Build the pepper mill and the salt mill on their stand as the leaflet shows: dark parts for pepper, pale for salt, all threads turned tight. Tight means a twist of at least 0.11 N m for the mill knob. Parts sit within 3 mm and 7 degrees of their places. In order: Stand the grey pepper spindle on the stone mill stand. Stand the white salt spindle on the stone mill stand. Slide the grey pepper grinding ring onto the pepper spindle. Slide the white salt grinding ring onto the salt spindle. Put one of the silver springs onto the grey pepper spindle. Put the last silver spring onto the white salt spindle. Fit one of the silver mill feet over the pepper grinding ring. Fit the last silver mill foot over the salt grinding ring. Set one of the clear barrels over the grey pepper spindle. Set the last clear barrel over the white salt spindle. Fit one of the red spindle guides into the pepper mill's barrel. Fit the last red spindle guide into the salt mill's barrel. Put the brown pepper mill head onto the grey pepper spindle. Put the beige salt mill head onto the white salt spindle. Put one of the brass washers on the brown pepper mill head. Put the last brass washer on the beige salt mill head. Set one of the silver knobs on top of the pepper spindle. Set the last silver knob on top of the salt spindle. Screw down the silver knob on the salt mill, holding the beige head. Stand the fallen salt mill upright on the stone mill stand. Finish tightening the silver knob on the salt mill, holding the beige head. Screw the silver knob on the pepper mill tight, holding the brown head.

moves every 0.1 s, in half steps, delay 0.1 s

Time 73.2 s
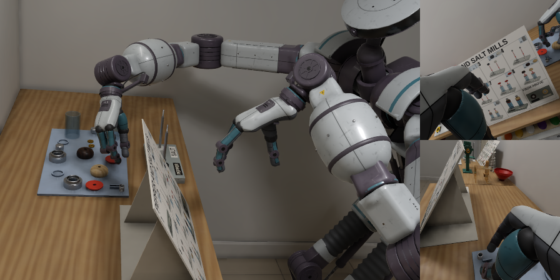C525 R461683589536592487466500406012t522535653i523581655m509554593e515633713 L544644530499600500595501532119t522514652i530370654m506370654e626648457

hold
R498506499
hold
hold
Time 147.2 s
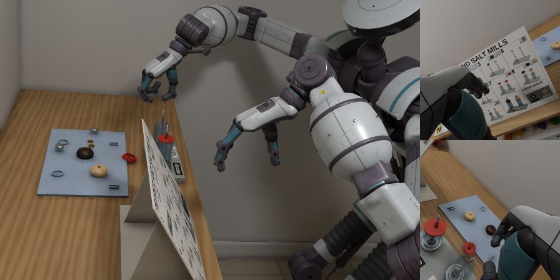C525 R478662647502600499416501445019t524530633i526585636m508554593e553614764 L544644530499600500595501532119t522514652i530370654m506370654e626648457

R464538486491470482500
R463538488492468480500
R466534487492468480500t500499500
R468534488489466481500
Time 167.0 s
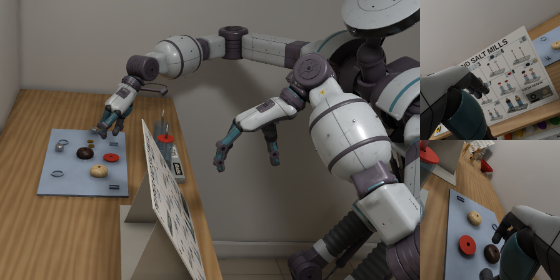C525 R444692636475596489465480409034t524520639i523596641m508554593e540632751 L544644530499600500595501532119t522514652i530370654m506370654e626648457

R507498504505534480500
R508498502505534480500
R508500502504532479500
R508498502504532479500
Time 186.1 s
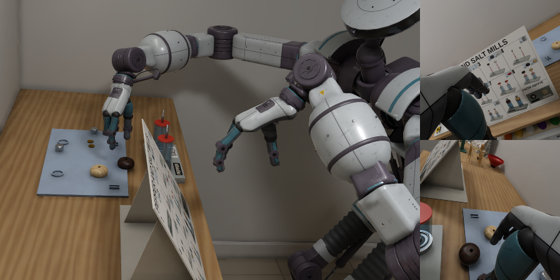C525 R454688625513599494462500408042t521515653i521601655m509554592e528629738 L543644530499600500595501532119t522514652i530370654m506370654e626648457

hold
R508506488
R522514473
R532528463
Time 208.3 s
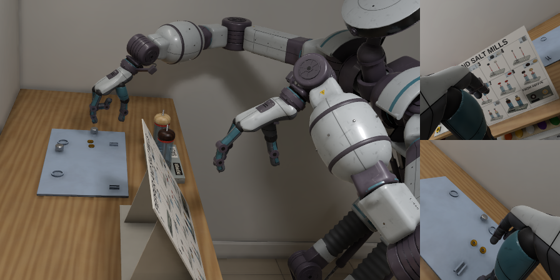C525 R437686657502600498411501455045t522513653i522602655m509554592e540624753 L543644530499600500595501532119t522514652i530370654m506370654e626648457

R453532519503502504500e484504483
R477516511e493504492
R492506503
hold
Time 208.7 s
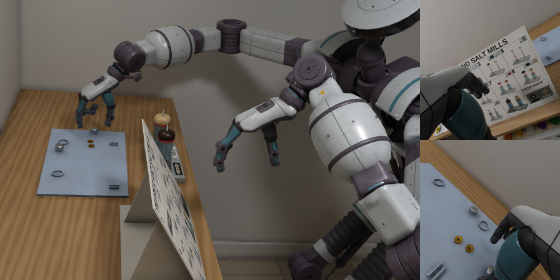C525 R427693662501600500410500457047t522512653i522604655m509554593e537625749 L543644530499600500595501532119t522514652i530370654m506370654e626648457

hold
hold
R499506493t500502497i500497494
R498512486t501506490i501493488
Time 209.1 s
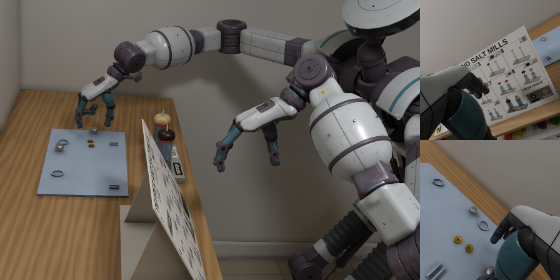C525 R427693662500600500410500457047t522512653i522604655m509554593e537626749 L544644530499600500595501532119t522514652i530370654m506370654e626648457

R498516481t502510483i502491484
R498516481t502509483i502491486
R499516484t501508489i502491492
R499518484t500508496i501491497
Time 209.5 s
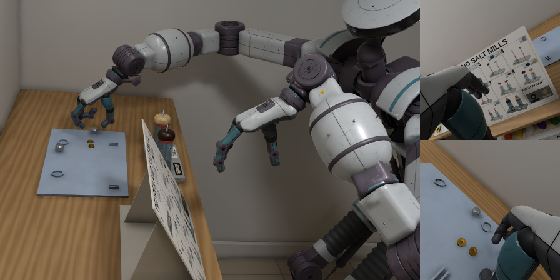C525 R427696658500600500410500457031t524522637i524593638m509554593e535627747 L544644530499600500595501532119t522514652i530370654m506370654e626648457

R499518484t500510499i501490500
R497518483i501495500
R499518484i500495500
R498520486t500499500i500498500
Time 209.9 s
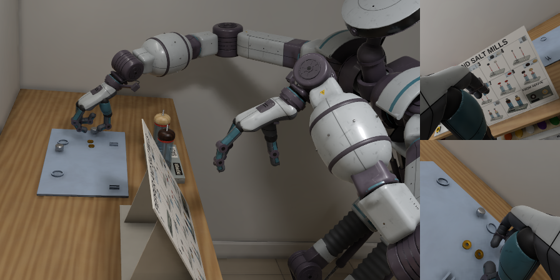C525 R426699655500600500410500457015t524532633i526582635m509554593e533628745 L544644530499600500595501532119t522514652i530370654m506370654e626648457

R500520487t500499500
R499522488t500502500
R499524493t500504500
R499526497t500501499i500498499
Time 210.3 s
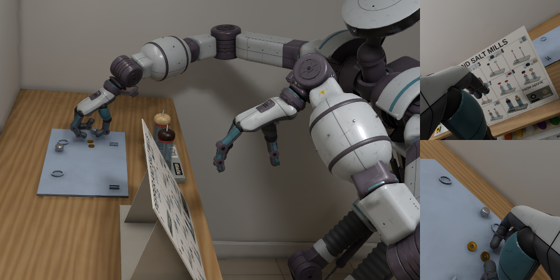C525 R426703652500600500410500457014t524533633i526580635m509554593e532630743 L544644530499600500595501532119t522514652i530370654m506370654e626648457

R500516500t501502498i501495498m500500497
Rt500501500i500499500m499500500
R500500500t500502500i500499500m500500499
Rt500500501i500503501m500500502
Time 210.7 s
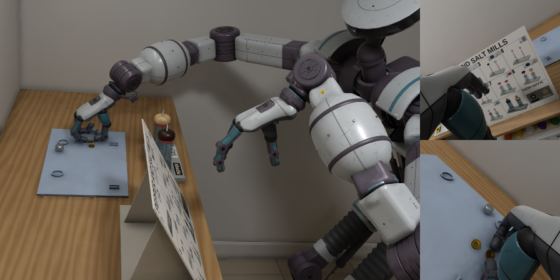C525 R426707652500600500410500457009t524536632i526577635m508554592e532631742 L543644530499600500595501532119t522514652i530370654m506370654e626648457

hold
Rt500502501i500497501m500500501
Rt500505500
Ri500495500
Rt500504500i501495500
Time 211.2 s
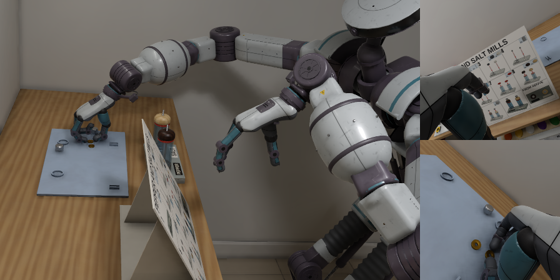C525 R426707652500600500410500457005t524540633i526576635m509554593e532631742 L544644530499600500595501532119t522514652i530370654m506370654e626648457

Rt499499500i500498500
Rt500500499i500498499m500500499
Rt500502498i500498498m500499496
hold
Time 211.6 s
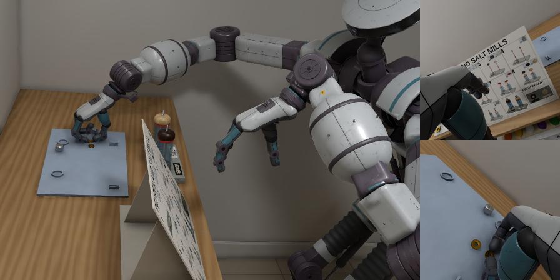C525 R426707652500600500410500457004t524540633i527574635m509554592e532631742 L544644530499600500595501532119t522514652i530370654m506370654e626648457

R500494500t501504499i501497499m500500496
R500482500m500500496e499486502
R503458499m500500496
R507430495m500500496
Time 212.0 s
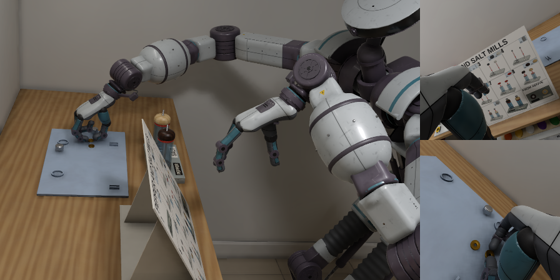C525 R426705652500600500410500457003t525540633i527574635m509554587e532631742 L543644530499600500595501532119t522514652i530370654m506370654e626648457

R520412488
R534404481m500500497
R552410472e512468517
R563416464500496500500m500501497e512466517
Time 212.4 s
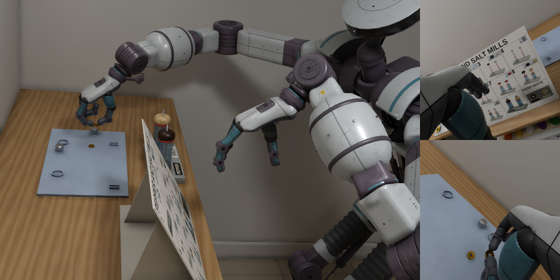C525 R431688649499600500410499457003t525540633i527574635m509554583e533626745 L544644530499600500595501532119t522514652i530370654m506370654e626648457

R575432457501490498500
R583444455501486498500
R587452452501486498500
R590458449501484498500
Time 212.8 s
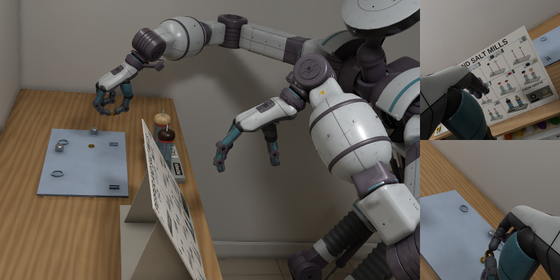C525 R446674641499600500413499451004t525540633i527574635m509555581e536620748 L544644530499600500595501532119t522514652i530370654m506370654e626648457

R593464448501484498500e504484504
R593466448499484497500e504486504
R594466447499484497500e500488500
R594468447499484497500e498488499
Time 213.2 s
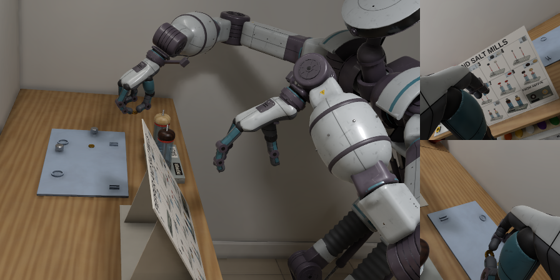C525 R462667632499600500417499444004t525540633i527574635m509555581e537618750 L544644530499600500595501532119t522514652i530370654m506370654e626648457

R589474448501484498500e494488495
R582482454501488498500e491494491
R569498461501490498500e491500491
R550512472e493502492
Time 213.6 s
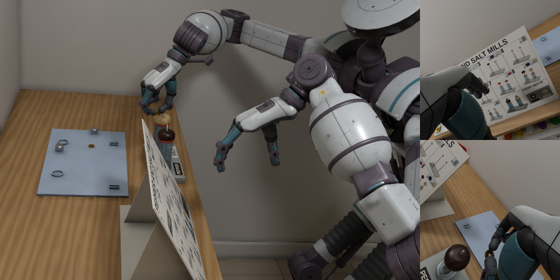C525 R480662622499600501423500436004t525540633i527574635m509555581e536616749 L544644530499600500595501532119t522514652i530370654m506370654e626648457

R528516485498496499500e499500497
R510512494e499502497
hold
hold
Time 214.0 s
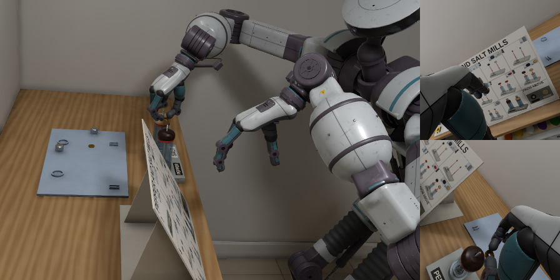C525 R487664618499600500425499433004t525540633i527574635m509555581e536616748 L544644530499600500595501532119t522514652i530370654m506370654e627647457

hold
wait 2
R503500499
R504500496
R504500491
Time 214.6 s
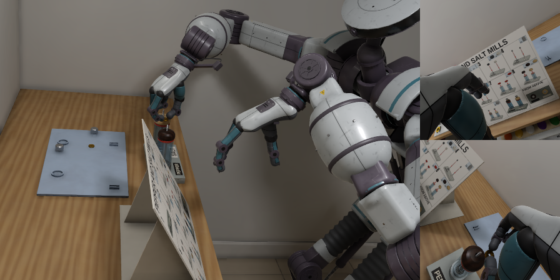C525 R487664618499600500425500433004t525540633i527574635m509555581e536616748 L544644530499600500595501532119t522514652i530370654m506370654e626648457

R506500487
R506500487
R505502489
R504502491
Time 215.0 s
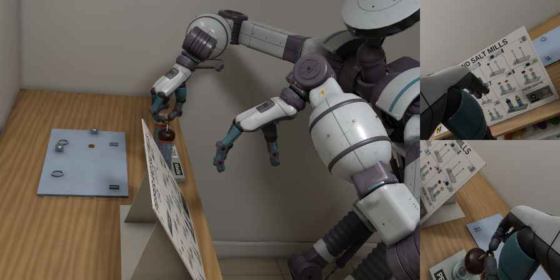C525 R489664616499600500426499433004t525540633i527574635m509555581e534616747 L544644530499600500595501532119t522514652i530370654m506370654e626648457

R503504495
R501504498
R500508500
R500510500
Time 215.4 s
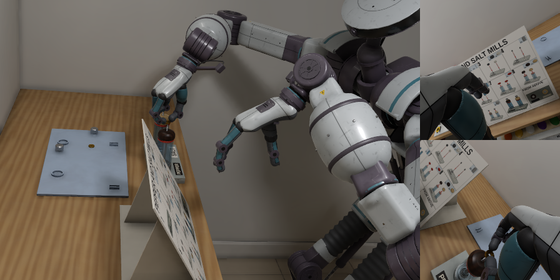C525 R489665615499600500425499433004t525540633i527574635m509555581e534617746 L544644530499600500595501532119t522514652i530370654m506370654e626648457

R500510500
R500508500
R500510500
R500512500
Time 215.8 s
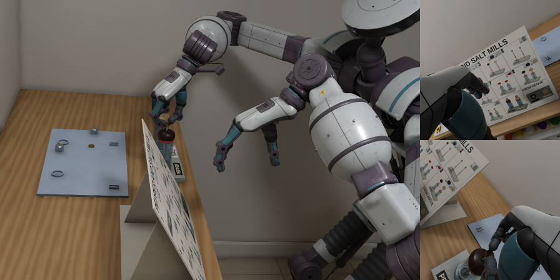C525 R489666615499600500426499433004t525540633i527574635m509555581e534617746 L544644530499600500595501532119t522514652i530370654m506370654e626648457

R500512500
R500512500
R500512500
R500512500
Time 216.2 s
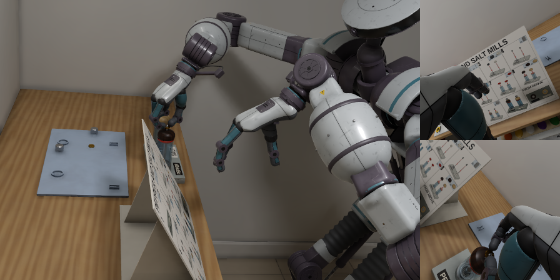C525 R489669615499600500426500433004t525540633i527574635m509555581e534618746 L544644530499600500595501532119t522514652i530370654m506370654e626648457

R500512500
R500510500
hold
R500500500
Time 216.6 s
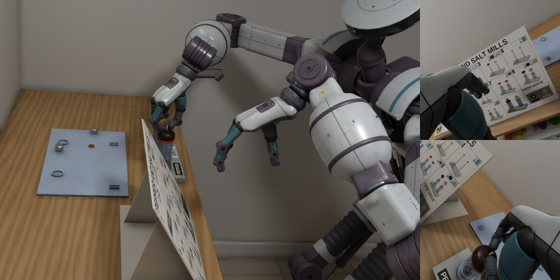C525 R489671615499600500426499433004t525540633i527574635m509555581e534619746 L544644530499600500595501532119t522514652i530370654m506370654e626648457

hold
hold
hold
hold
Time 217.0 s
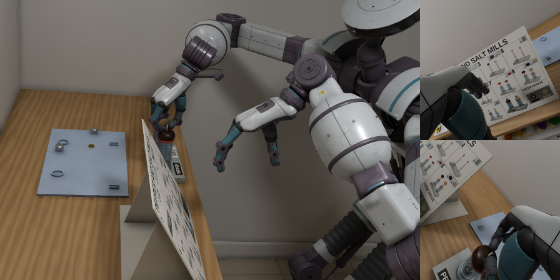C525 R489671615499600500426499433004t525540633i527574635m509555581e534619746 L544644530499600500595501532119t522514652i530370654m506370654e626648457

hold
Rt501502499i500498500
Rt500501500i500499500
Rt500499500i500501500
hold
Rt500498500i500502500
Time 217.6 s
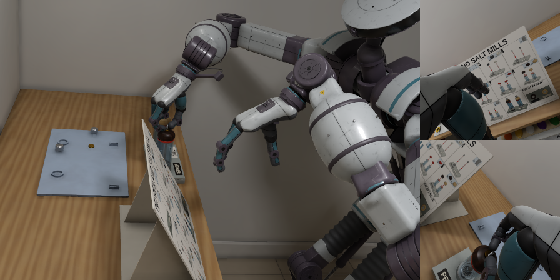C525 R489671615499600500426499433004t525540633i527574635m509555581e534619746 L544644530499600500595501532119t522514652i530370654m506370654e626648457

Rt500498500i500502500
Rt500496500i500504500
Rt500498500
Ri499503500m500499504
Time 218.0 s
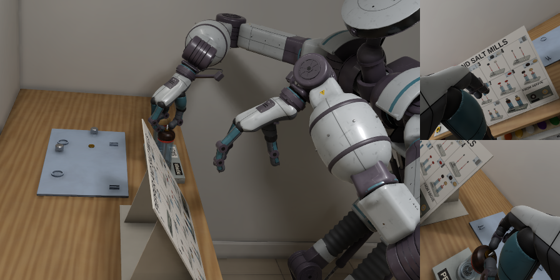C525 R489671615499600500426499433009t525537633i527577635m509555581e534619746 L544644530499600500595501532119t522514652i530370654m506370654e626648457

Rm500500507
R499492502i499501500m500499509
R496474503m500500507
R486458511m500500505
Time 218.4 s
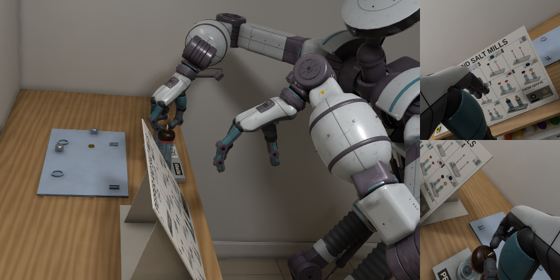C525 R489670615499600500426500433010t525536633i526579635m509554589e534619746 L543644530499600500595501532119t522514652i530370654m506370654e626648457

R459454528500502500500
R435466545501506498500
R418490557501514498500t499500500m500500501
R411512561500520500500e512502513
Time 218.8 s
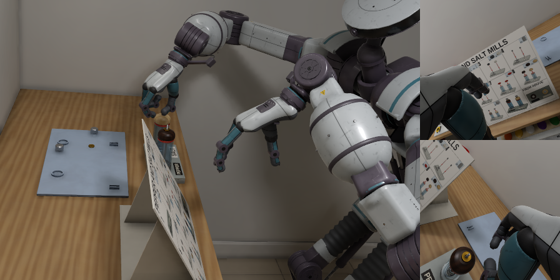C525 R480662621500600500424500435010t525536633i526580635m509554592e535617748 L544644530499600500595501532119t522514652i530370654m506370654e626648457

R411526561500524500500e509502509
R412528559499526502500e507504508
R415532558499528502500
R414536560501530503500
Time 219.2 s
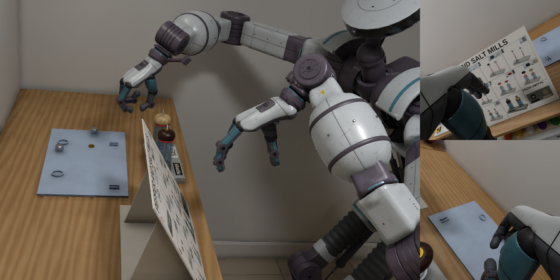C525 R462667633501600500414500449010t524536633i526580635m509554593e537617750 L544644530499600500595501532119t522514652i530370654m506370654e626648457

R415538558501532503500
R416544556502532501500
R419552553502530501500e490512488
R427558548501528503500e488512485
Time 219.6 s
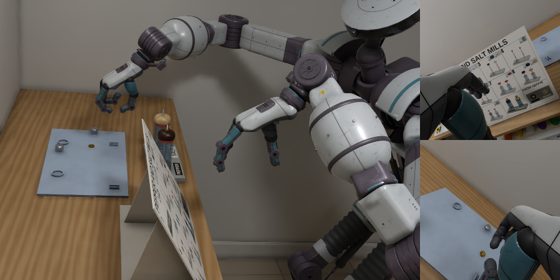C525 R445675645501600500405501468010t524536633i526580635m509554593e537621749 L544644530499600500595501532119t522514652i530370654m506370654e626648457

R437570540501526503500e488516485
R452578532501522503500
R470568519501514503500
R487550507499508502500
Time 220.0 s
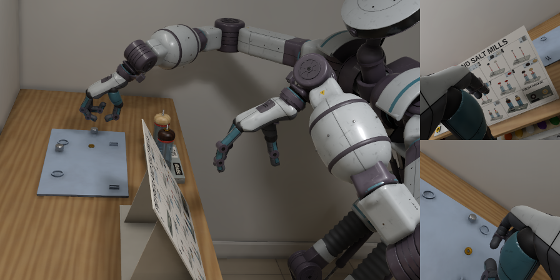C525 R433689653501600500401501485010t524536633i526580635m509554593e534624746 L544644530499600500595501532119t522514652i530370654m506370654e626648457

R498524499499504502500
hold
R503500499
hold
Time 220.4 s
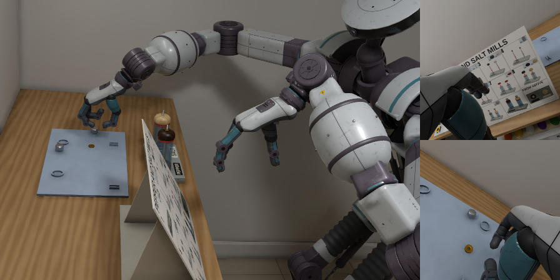C525 R433693653500600500401500487010t524536633i526580635m509554593e534626746 L544644530499600500595501532119t522514652i530370654m506370654e626648457

R500502500
R495512488
R489526472
R485542459
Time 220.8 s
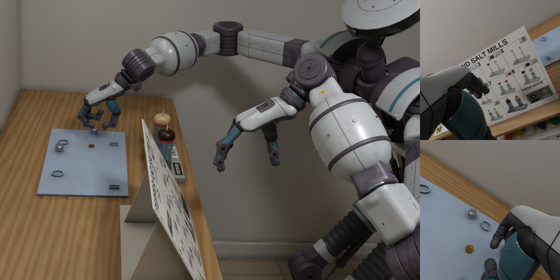C525 R432695652500600500401500487010t524536633i526580635m509554593e533627745 L544644530499600500595501532119t522514652i530370654m506370654e626648457

R481550457
R486552466
R492546480e485512477
R498530495e494504490
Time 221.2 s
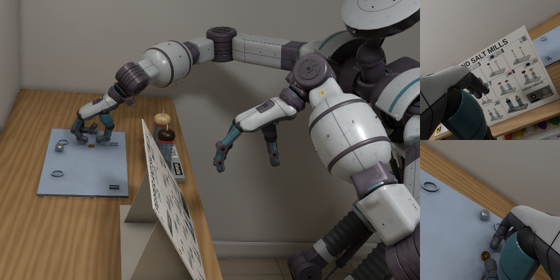C525 R429704644500600500401500487010t524536633i526580635m509554593e528631738 L543644530499600500595501532119t522514652i530370654m506370654e626648457

Re499502497
hold
hold
hold
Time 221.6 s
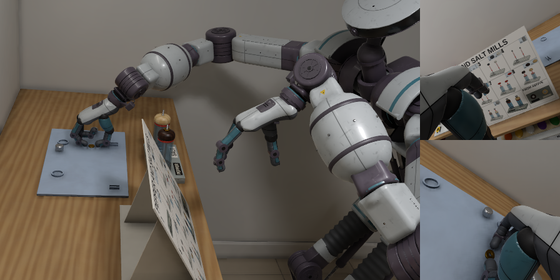C525 R429707644500600500401500487010t524536633i526579635m509554593e528632737 L544644530499600500595501532119t522514652i530370654m506370654e626648457

Rt500503500i500497500
Rt500505500i500495500
hold
Rt500503500i500495501
Rt500502500i500496501
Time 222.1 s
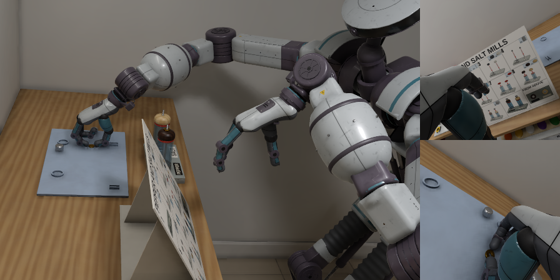C525 R429707644500600500401500487004t524540633i527575635m509554593e528632737 L544644530499600500595501532119t522514652i530370654m506370654e626648457

Rt500499499i500499499
Rt501501498i501498498m500500496
hold
R500496500t501504499i501496499m500500496
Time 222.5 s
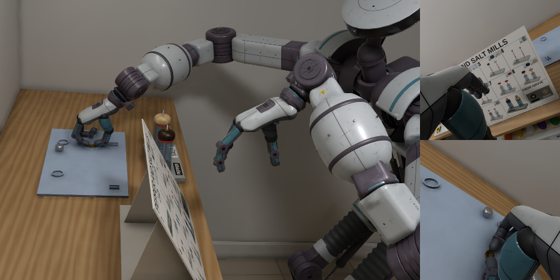C525 R429707644500600500401500487004t524540633i527574635m509554592e528632737 L544644530499600500595501532119t522514652i530370654m506370654e626648457

R500482500m500500496
R504460500m500500496
R518434500m500500496
R538418501500498500500m500500496
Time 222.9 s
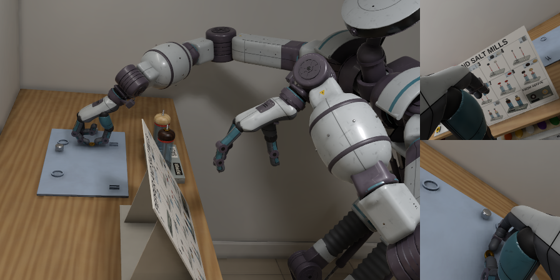C525 R429704644500600500401500487004t524540633i527573635m509554586e528631738 L543644530499600500595501532119t522514652i530370654m506370654e626648457

R559410503500494500500e524462537
R573414506501490498500m500501497e531460545
R586420507501484498500
R593430507501478498500
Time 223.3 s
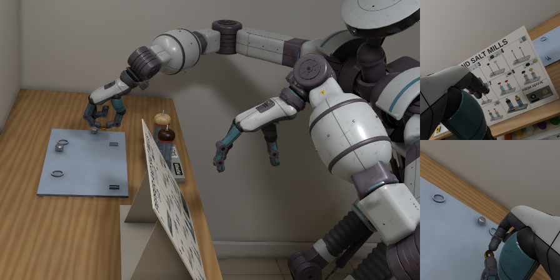C525 R440687645499600500401499484004t524540633i527573635m509554582e533624745 L544644530499600500595501532119t522514652i530370654m506370654e626648457

R596434506501472498500
R598436505499472497500
R600440506499472497500e552476548
R600444506499474497500
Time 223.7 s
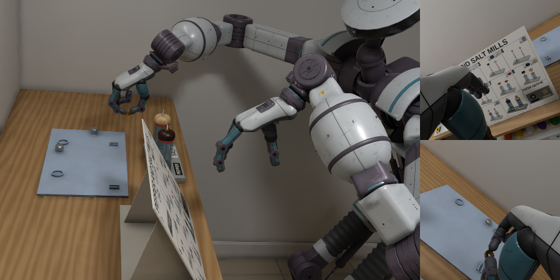C525 R458673646499600500406499467004t524540633i527573635m509555581e542620755 L544644530499600500595501532119t522514652i530370654m506370654e626648457

R596452506501476498500
R584472507502480496500
R563490505499486497500
R539506502499492497500
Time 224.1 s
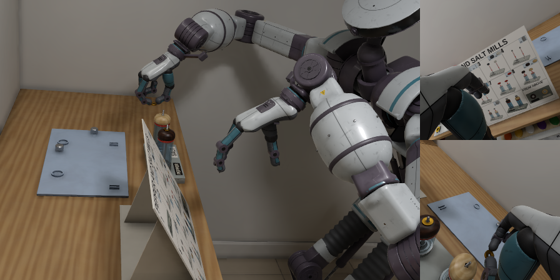C525 R477663647499600500412499452004t524540633i527573635m509555581e552617763 L544644530499600500595501532119t522514652i530370654m506370654e627648457

R518510500
R504504500
hold
hold
